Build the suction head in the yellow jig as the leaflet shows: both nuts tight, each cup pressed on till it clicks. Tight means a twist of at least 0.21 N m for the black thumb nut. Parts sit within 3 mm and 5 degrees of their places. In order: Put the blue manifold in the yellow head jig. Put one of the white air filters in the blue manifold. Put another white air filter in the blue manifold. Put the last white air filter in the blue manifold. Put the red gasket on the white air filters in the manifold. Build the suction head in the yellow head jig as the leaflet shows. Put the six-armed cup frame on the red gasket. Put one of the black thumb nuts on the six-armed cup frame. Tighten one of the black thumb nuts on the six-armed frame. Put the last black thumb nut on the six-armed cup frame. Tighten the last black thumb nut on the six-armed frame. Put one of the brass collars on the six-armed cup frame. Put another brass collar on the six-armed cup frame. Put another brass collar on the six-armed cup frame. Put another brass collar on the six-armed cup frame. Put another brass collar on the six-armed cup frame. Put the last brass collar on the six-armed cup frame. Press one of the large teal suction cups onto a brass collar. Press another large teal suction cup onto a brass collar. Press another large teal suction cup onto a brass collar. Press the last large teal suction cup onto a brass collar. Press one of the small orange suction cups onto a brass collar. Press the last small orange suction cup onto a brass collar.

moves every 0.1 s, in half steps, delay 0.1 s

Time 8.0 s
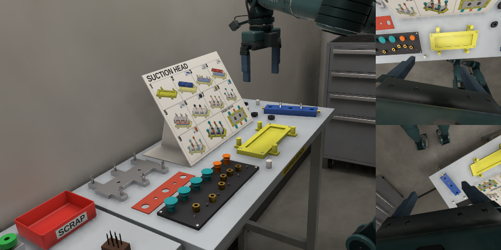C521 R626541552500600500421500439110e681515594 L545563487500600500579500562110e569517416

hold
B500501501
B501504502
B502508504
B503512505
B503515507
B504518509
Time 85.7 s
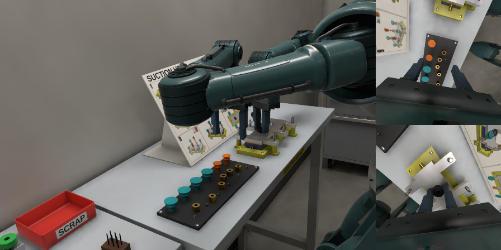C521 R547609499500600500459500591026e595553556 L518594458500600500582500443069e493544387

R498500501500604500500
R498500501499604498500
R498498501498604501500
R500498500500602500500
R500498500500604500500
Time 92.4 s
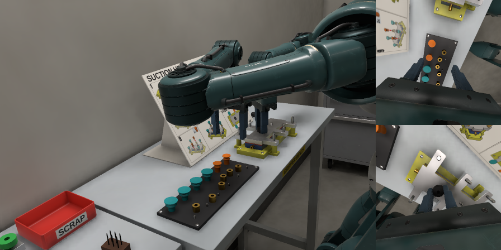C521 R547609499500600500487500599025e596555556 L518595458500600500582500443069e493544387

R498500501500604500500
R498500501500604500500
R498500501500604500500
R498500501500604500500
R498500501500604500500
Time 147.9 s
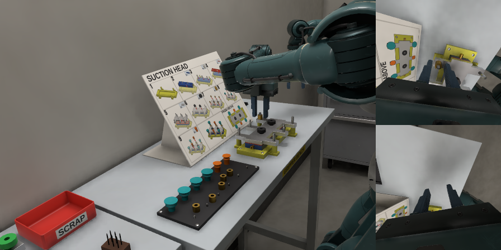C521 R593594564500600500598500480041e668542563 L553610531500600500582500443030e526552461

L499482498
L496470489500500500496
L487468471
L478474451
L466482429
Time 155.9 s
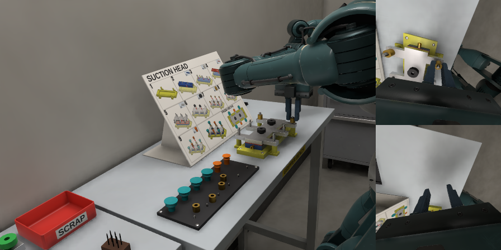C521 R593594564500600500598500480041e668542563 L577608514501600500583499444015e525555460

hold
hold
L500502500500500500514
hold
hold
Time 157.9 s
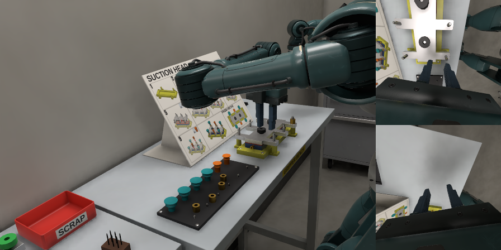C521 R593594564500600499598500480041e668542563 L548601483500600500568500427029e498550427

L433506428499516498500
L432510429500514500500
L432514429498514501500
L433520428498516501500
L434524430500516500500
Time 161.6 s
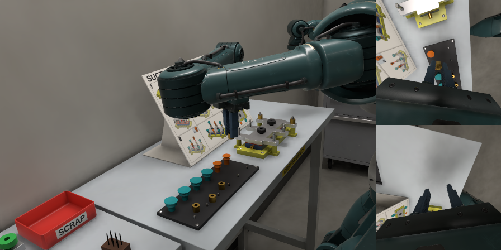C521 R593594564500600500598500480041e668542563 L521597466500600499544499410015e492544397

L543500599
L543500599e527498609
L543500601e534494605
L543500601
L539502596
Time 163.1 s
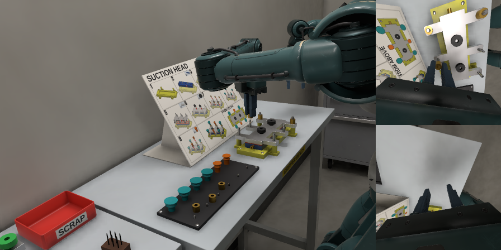C521 R593594564500600500598500480041e668542563 L542602515500600500545500410015e510547447

L500508500
L500510500
L500510500
L498510501
L498510501
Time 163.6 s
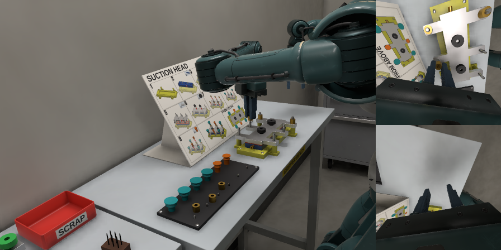C521 R593594564500600500598500480041e668542563 L542604515500600499545499411015e510548447

L500510500
L500510500
L500512500
L502512499
L502510499
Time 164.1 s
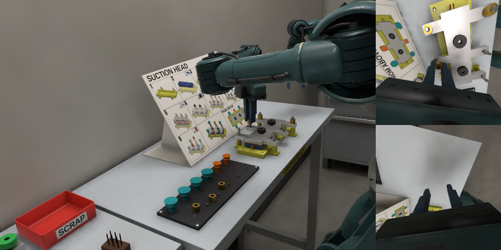C521 R593594564500600500598500480041e668542563 L542607515500600499545499411015e510549447

L500510500
L500510500
L500508500
hold
hold
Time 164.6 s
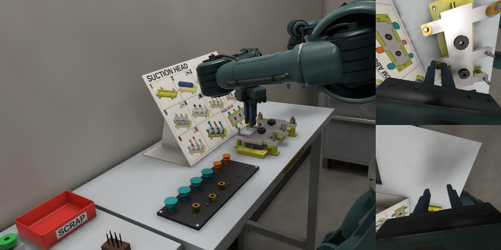C521 R593594564500600500598500480041e668542563 L542610515500600499545499411015e510551447

L500502500500500500515
hold
hold
hold
L500496500
L500482500
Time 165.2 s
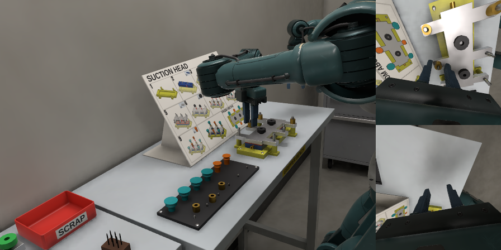C521 R593594564500600500598500480041e668542563 L542610515500600499545499411030e510551447

L499466496e493476498
L495450485
L488442468500498500500
L476460439500496500500
L465484415500496500500
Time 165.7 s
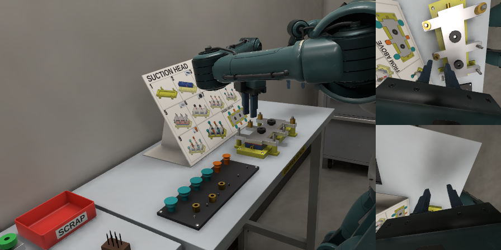C521 R593594564500600500598500480041e668542563 L541599511500600499546500411030e507545444

L461496404500496500500
L460500402499496498500
L460502402499494498500e463494399
L460502402498494501500e471494398
L460500402498496501500e481500394
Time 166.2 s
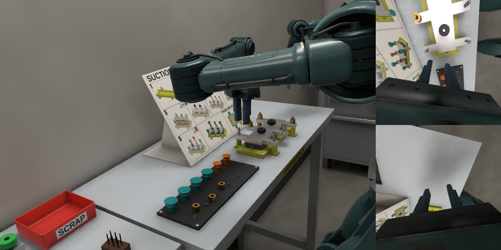C521 R593594564500600499598500480041e668542563 L530597486500600500550500413030e495545419

L462502401497496499500e487494390
L461502399497494499500e497494386
L460500402500494500500e507492385
L461500404500496500500
L461502404497496499500
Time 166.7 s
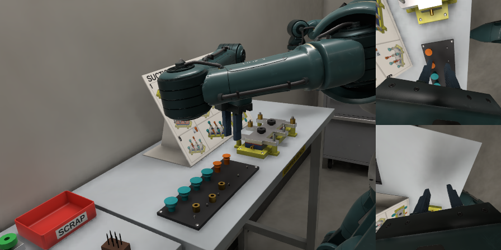C521 R593594564500600499598500480041e668542563 L519597458500600500554500416030e493543388

L462508407497496499500
L468522418500496500500
L478550446500496500500
L489572474
L495566491
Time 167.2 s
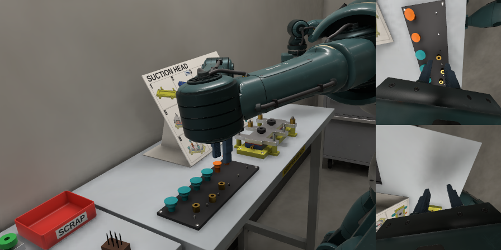C521 R593594564500600500598500480041e668542563 L511603436500600500557500418030e502543361

L497544499
L500522500
hold
hold
hold
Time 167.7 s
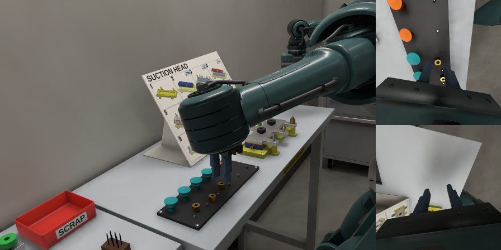C521 R593594564500600500598500480041e668542563 L510613434501600500557499418030e503546361

L500510500
L499518503
L498522501
L500520500
L500512500
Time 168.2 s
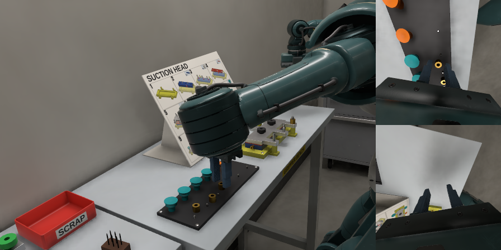C521 R593594564500600500598500480041e668542563 L510617435501600500557499418030e503547361

L500504500
hold
L500500500500500500482
hold
hold
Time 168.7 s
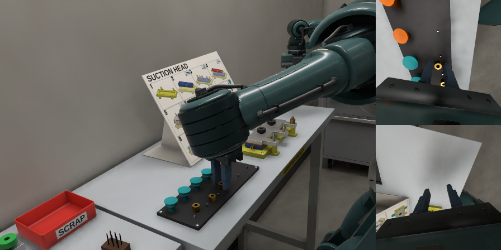C521 R593594564500600500598500480041e668542563 L510618434501600500557499418021e503548361

hold
hold
L500500500500500500495
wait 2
L500484500
L500462500
L500434500e499472498
L503416503
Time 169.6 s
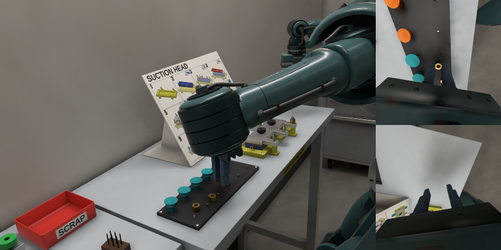C521 R593594564500600500598500480041e668542563 L510614435500600500557500418016e503547361

L516418515
L531438533
L548464555
L563488573
L569500579e466510612
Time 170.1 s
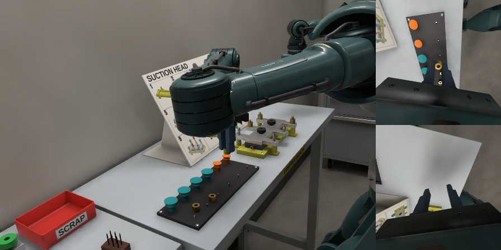C521 R593594564500600500598500480041e668542563 L516596442500600500557499418016e498542369

L571502578e476506620
L571500578
L569500579
L569500579
L571502578
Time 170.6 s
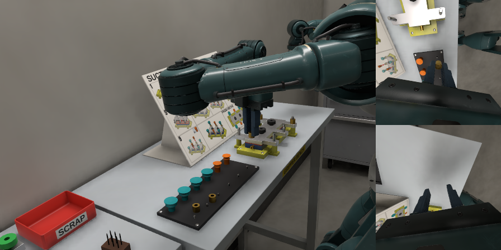C521 R593594564500600500598500480041e668542563 L535596464500600499557499418016e492544403

L569500579
L569500579
L569500579
L569502577
L559504568
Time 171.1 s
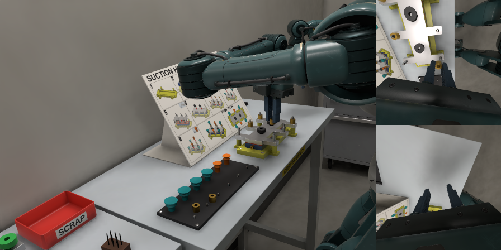C521 R593594564500600500598500480041e668542563 L555596486501600499557499418016e501546434

L548510555
L526522531
L509528512
L501520502
hold
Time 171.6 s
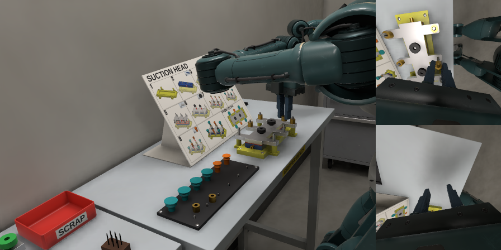C521 R593594564500600500598500480041e668542563 L565601498501600499557499418016e510549447

hold
hold
L497502499500500500490
L497506499
L500508500
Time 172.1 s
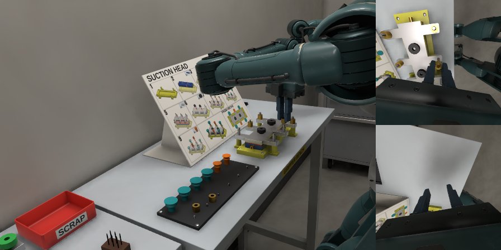C521 R593594564500600500598500480041e668542563 L565602498501600500557499418016e510549447

L500510500
L500512500
L500510500
L500510500
L500510500
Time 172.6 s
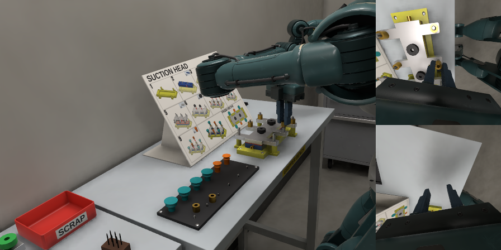C521 R593594564500600500598500480041e668542563 L565605498501600500557499418016e510551447

L500510500
L500510500
L500510500
L500510500
L500510500
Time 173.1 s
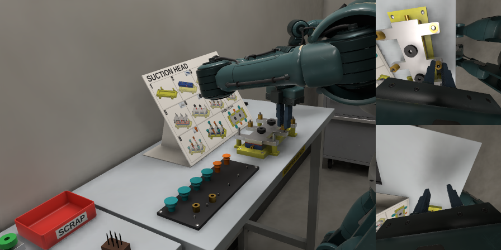C521 R593594564500600500598500480041e668542563 L565607498501600500557499418016e510552446

L500510500
L500506500
L500502500
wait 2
L500502500500498500514
hold
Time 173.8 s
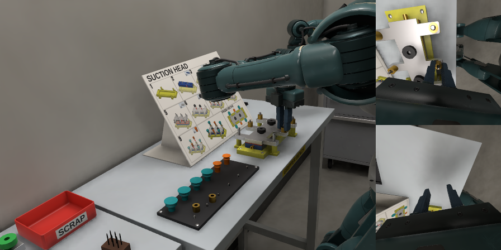C521 R593594564500600500598500480041e668542563 L565609498501600500557499418016e510553446

hold
hold
L499490498
L499476498
L490470491
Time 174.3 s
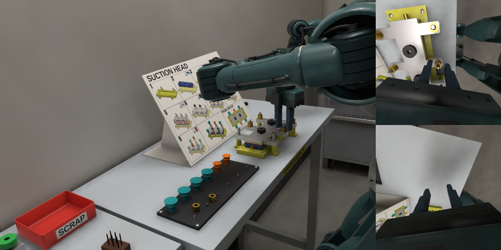C521 R593594564500600500598500480041e668542563 L565608498501600500558499419030e510553446

L477472477e477474477
L458474460e465478455
L441482443
L429490434
L426496431
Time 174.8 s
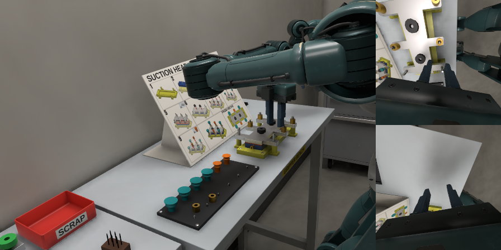C521 R593594564500600499598500480041e668542563 L554601487501600500558499419030e503548436

L426498431
L428498431
L427500429
L427500429
L428500431
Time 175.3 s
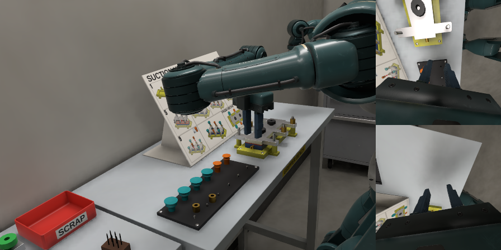C521 R593594564500600499598500480041e668542563 L534601468501600500558500419030e493547407

L430500430e502480395
L429500428
L431500427
L434500424
L440500422
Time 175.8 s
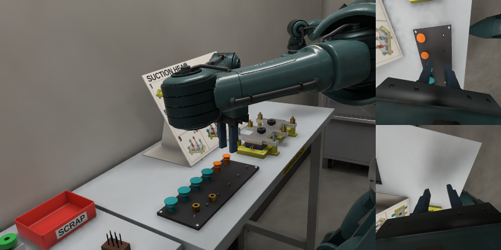C521 R593594564500600500598500480041e668542563 L515601447501600500558500419030e495543377

L452504426
L469512433
L482528439
L487550441
L488556449
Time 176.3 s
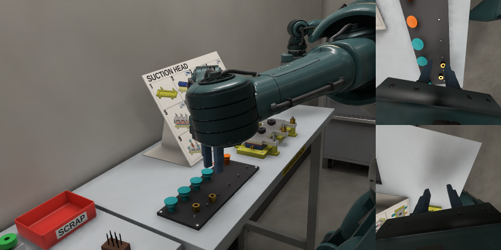C521 R593594564500600500598500480041e668542563 L505605428501600500558499419030e506541355

L491542465
L495524481
hold
hold
hold
